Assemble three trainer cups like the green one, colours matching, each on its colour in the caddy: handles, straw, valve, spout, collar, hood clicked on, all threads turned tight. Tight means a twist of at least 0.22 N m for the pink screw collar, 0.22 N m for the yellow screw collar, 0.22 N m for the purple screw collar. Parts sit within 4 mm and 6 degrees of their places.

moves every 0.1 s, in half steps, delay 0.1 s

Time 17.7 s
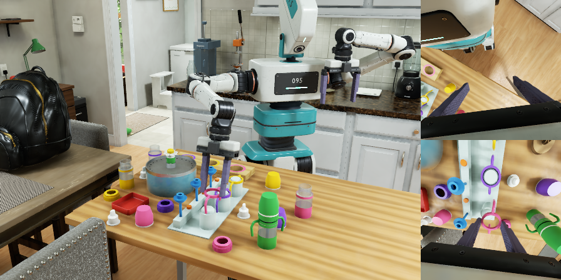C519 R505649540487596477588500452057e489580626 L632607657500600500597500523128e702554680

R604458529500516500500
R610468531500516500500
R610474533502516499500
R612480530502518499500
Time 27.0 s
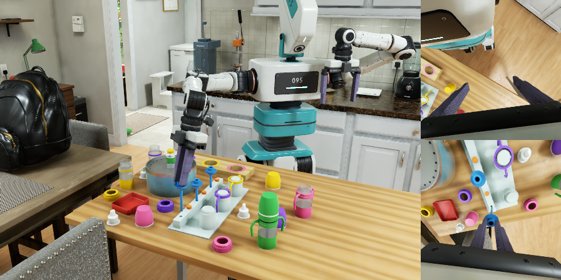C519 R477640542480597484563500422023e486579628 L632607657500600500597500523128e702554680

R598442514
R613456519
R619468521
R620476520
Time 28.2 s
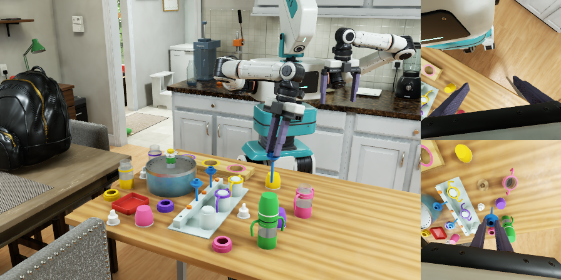C519 R552625554479597485563501422023e513567619 L632607657500600500597500523128e702554680

R611504518
R592506514
R564506509
R536508505
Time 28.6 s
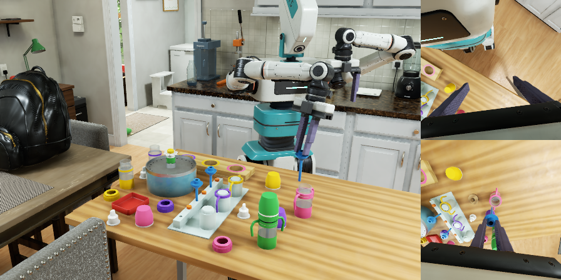C519 R576626557479597485563501422023e534568618 L632607657500600500597500523128e702554680

R516506502
R504502500499500498500
hold
hold
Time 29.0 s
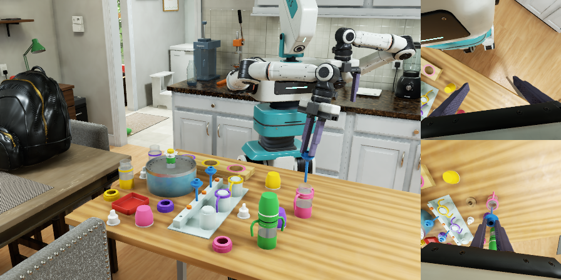C519 R578627558480597484563500422023e536568618 L632607657500600500597500523128e702554680

hold
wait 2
R500520500498500501500
R500544500
R498564501
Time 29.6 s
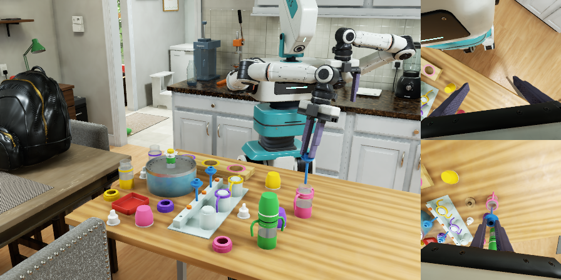C519 R578631558480596483563500422023e534570617 L632607657500600500597500523128e702554680

R500574500
R500572500
R500564500
R500550500e498516496
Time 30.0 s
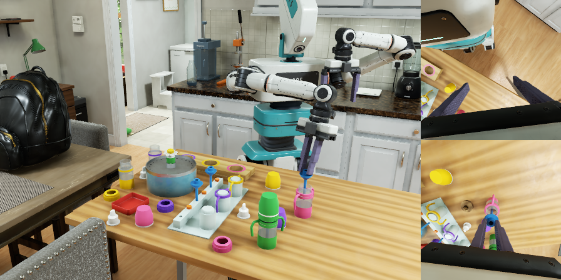C519 R578647558480597484563500422023e533577615 L632607657500600500597500523128e702554680

R500536500
R500526500
R498522501
R500512500
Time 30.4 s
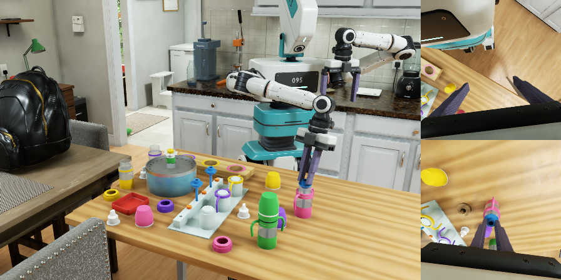C519 R578653558480597484563500422023e533579615 L632607657500600500597500523128e702554680

R500504500
hold
hold
R500500500500500500515
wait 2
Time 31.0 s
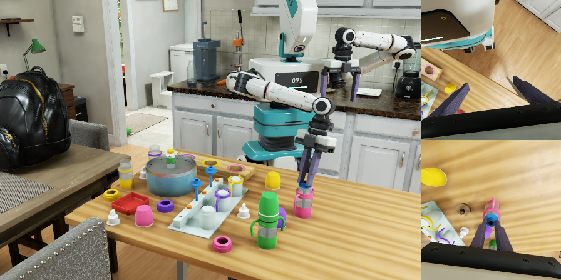C519 R578654558480597484563500422029e533579615 L632607657500600500597500523128e702554680

hold
hold
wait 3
R500488500500500500493
R497478497
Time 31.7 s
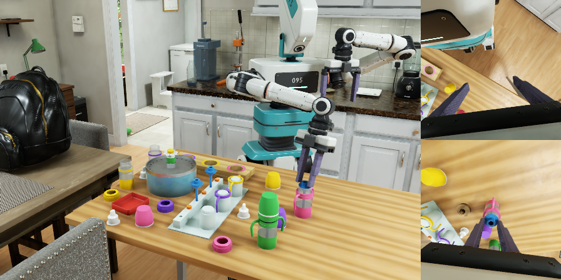C519 R578654558480597484563500422038e533579615 L632607657500600500597500523128e702554680

R480474487501500497500
R457478474505500496500
R429486462506500493500
R407492456506500493500
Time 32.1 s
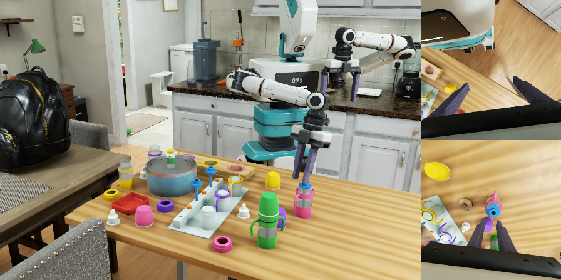C519 R569648553483598486563500422031e527578615 L632607657500600500597500523128e702554680

R395496458504500494500
R389500465504500494500
R387504472505500496500
R386506479505500496500
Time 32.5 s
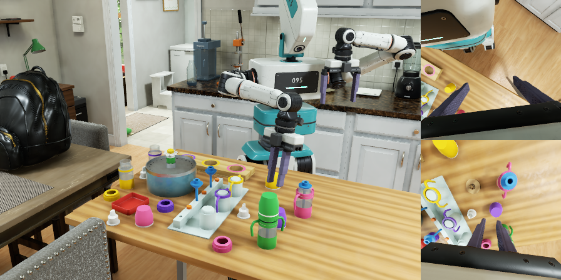C519 R545648545487599490563500422031e514580616 L632607657500600500597500523128e702554680

R385510488504500494500
R386512496504500494500
R387514503505500496500
R387516509505500496500
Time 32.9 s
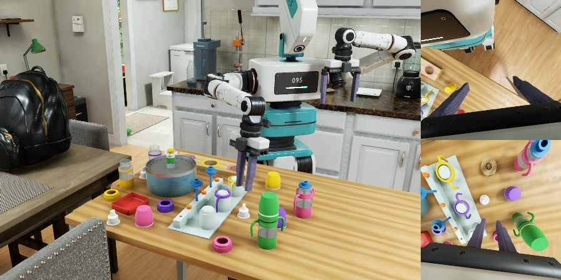C519 R522650543491599493563500422031e504582618 L632607657500600500597500523128e702554680

R388522517504500494500
R389528525504500494500
R392534533505500496500
R400538536505500496500
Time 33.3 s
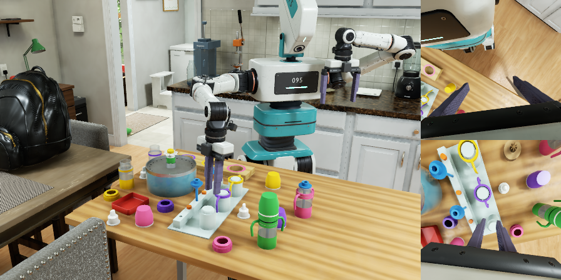C519 R497656548496600496563500422031e491585624 L632607657500600500597500523128e702554680

R420544537505500496500
R441546530503500497500
R466540518501500497500
R486528508
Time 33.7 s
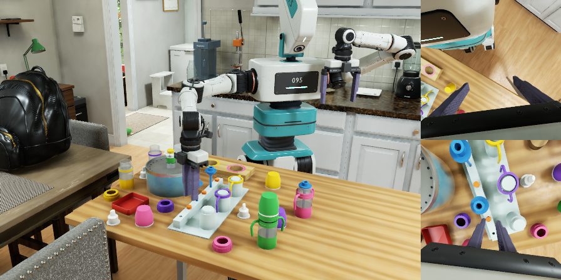C519 R481666555500600499563500423031e480591630 L632607657500600500597500523128e702554680

R497514503502502499500
hold
hold
R500500500
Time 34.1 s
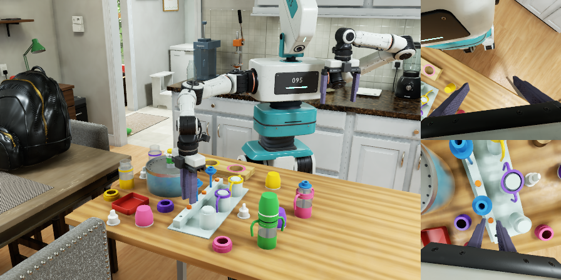C519 R480668556500600500563500422031e481592630 L632607657500600500597500523128e702554680

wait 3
R500518500
R501532502500498500500e499506498
R501532502e500504500
R500522500
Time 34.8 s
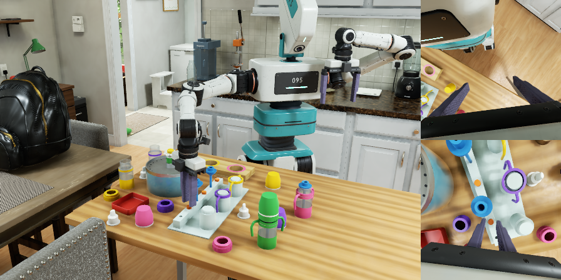C519 R480672556500600500563500422031e481593630 L632607657500600500597500523128e702554680

R500512500
R500504500
hold
R500500500500500500479
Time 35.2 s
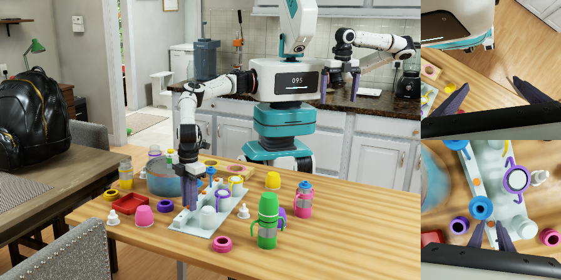C519 R480675556500600500563500423031e481593630 L632607657500600500597500523128e702554680

hold
hold
hold
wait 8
R500482500
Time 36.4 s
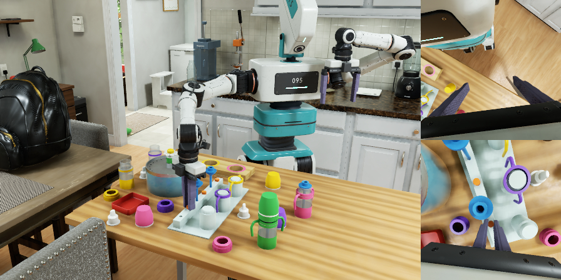C519 R480675556500600500563500423016e481593630 L632607657500600500597500523128e702554680

R505460496
R523434487500504500500
R549420476500506500500
R577424467500508500500
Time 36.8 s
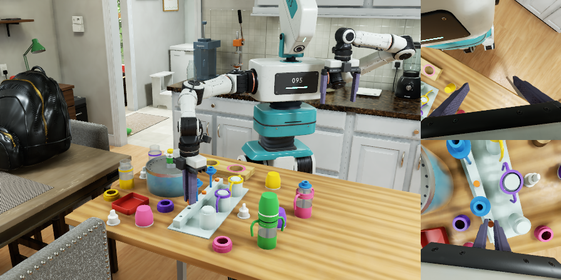C519 R482666554500600500562500422016e482590629 L632607657500600500597500523128e702554680

R599438462500508500500
R611452464500508500500
R617462470500508500500
R623470478500508500500
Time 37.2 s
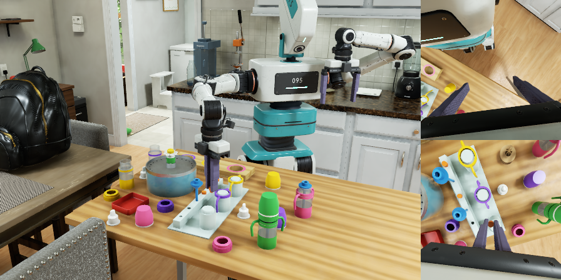C519 R506651546500600500557500418016e499584620 L632607657500600500597500523128e702554680

R624474487500508500500
R626480497500508500500
R627486505499508498500
R626490514499508498500
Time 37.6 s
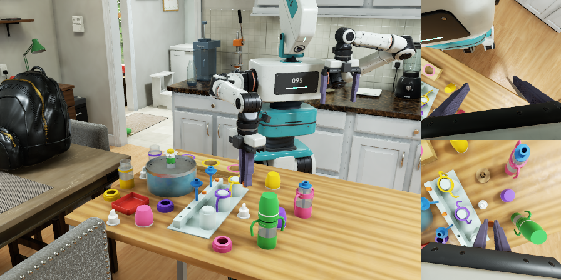C519 R530646544500600500552500415016e511582616 L632607657500600500597500523128e702554680

R626490523500508500500
R623494532500506500500e547484498
R617498539499508498500
R604502544499508498500
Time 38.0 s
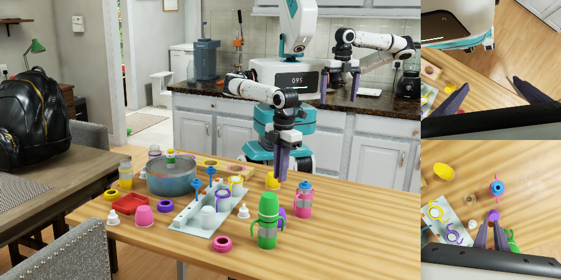C519 R562644550499600499547500411016e525579615 L632607657500600500597500523128e702554680

R589506544499508498500
R561508534502506499500
R534508521502504499500
R513504510
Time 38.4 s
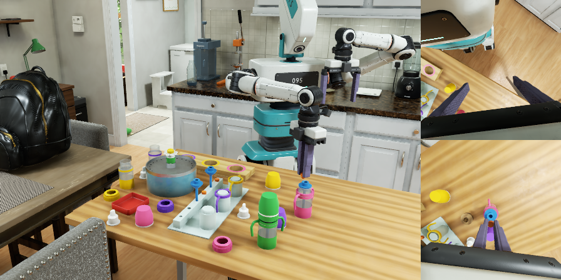C519 R579645558500600500542500409016e529579615 L632607657500600500597500523128e702554680

hold
R500500500
hold
hold
hold
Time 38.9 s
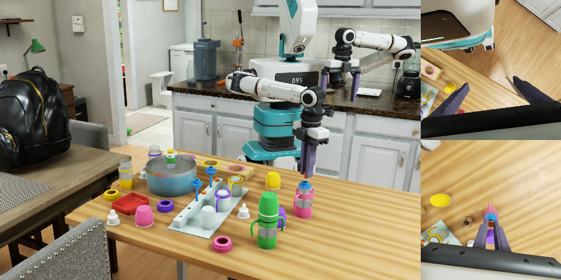C519 R580646559500600500541500409016e529579615 L632607657500600500597500523128e702554680

hold
R497514499
R497526499
R500528500
R500522500
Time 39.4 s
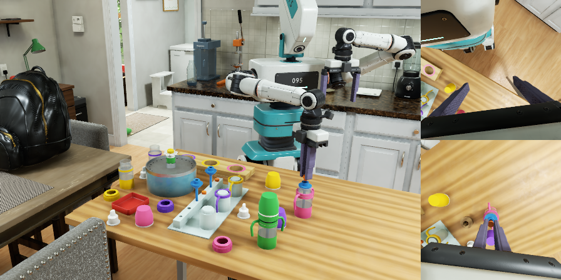C519 R579649559500600500541500409016e529581614 L632607657500600500597500523128e702554680

R500512500
hold
hold
R500502500500500500515
hold
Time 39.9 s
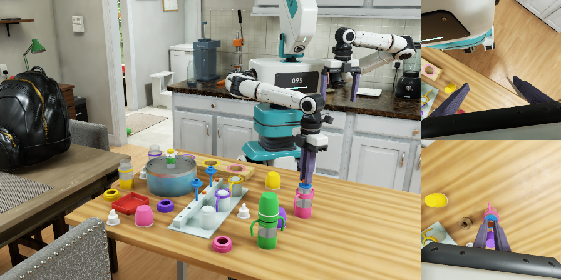C519 R579652559500600500541500409016e528581614 L632607657500600500597500523128e702554680

hold
hold
hold
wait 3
R499486498502500499519
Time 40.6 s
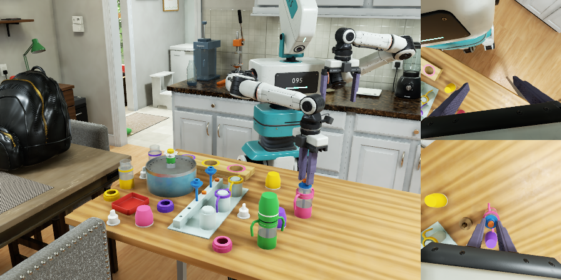C519 R579652559500600500541500409031e528581614 L632607657500600500597500523128e702554680

R496476500
R477480501500494500500
R451494501500490500500
R423512497500486500500
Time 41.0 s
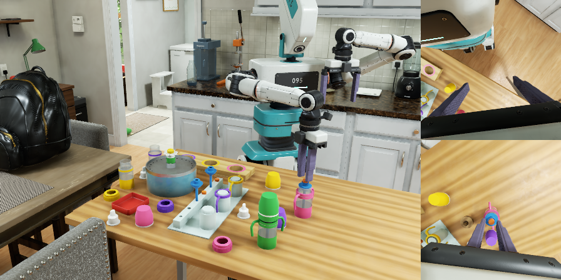C519 R577648559500600500543500410031e527580614 L632607657500600500597500523128e702554680

R403528496500484500500
R393538496501486502500
R393542496502486499500
R395544497502486499500
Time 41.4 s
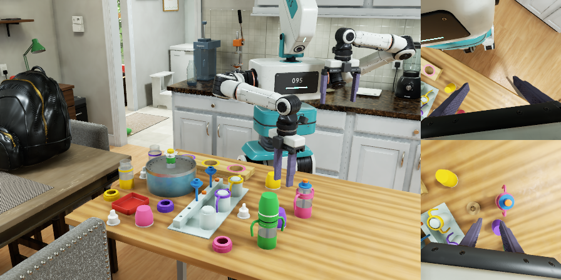C519 R554655558500600500554500416050e506583617 L632607657500600500597500523128e702554680

R397544496500488500500
R410540497500490500500
R426536498501492502500e466508516
R450524499501494502500
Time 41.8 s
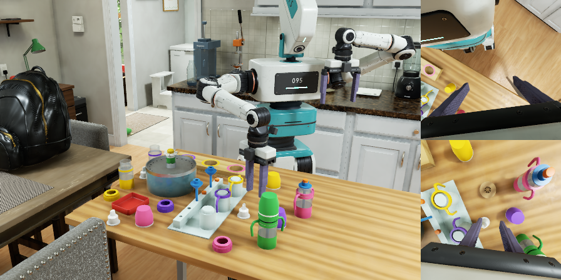C519 R535663557501600501560500420050e496587621 L632607657500600500597500523128e702554680

R471512497500496500500
R487506499
R496502500
hold
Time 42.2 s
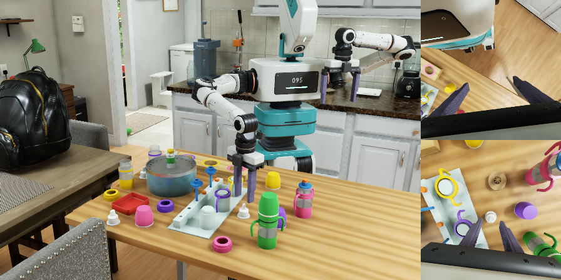C519 R527667557501600501563500422050e493588622 L632607657500600500597500523128e702554680

hold
hold
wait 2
R503518501498500501500
R503540501
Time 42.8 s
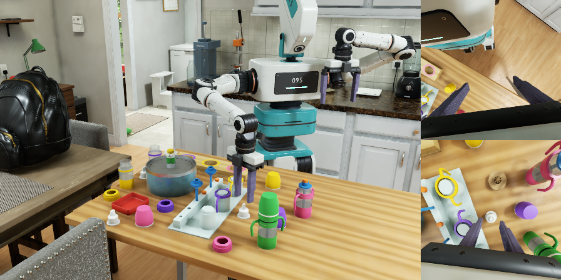C519 R527667557500600500563500422050e493588622 L632607657500600500597500523128e702554680

R501554502
R500558500500498500500
R500546500
R502528499
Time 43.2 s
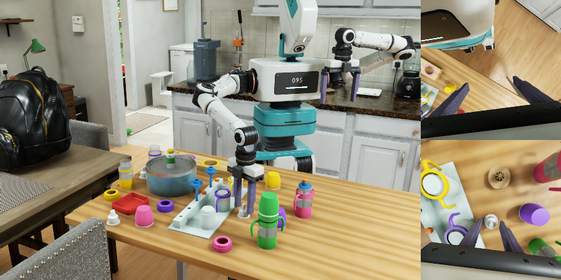C519 R527680557500600500564500423050e494593622 L632607657500600500597500523128e702554680

R502512499
hold
hold
R500500500500500500474
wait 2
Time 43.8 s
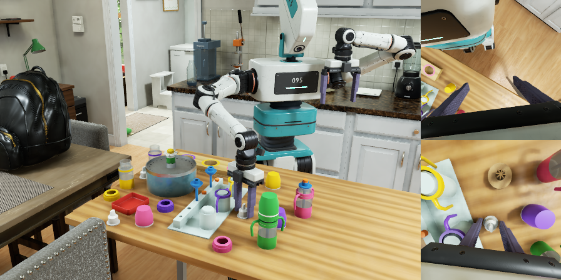C519 R528681557500600500564500423050e494594621 L632607657500600500597500523128e702554680

hold
hold
hold
hold
R500500500500500500490
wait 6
R500480500
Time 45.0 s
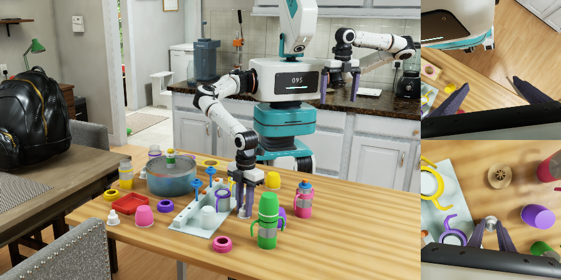C519 R528681557500600500564500423032e494594621 L632607657500600500597500523128e702554680

R502458499
R511426500
R527400502
R548392502
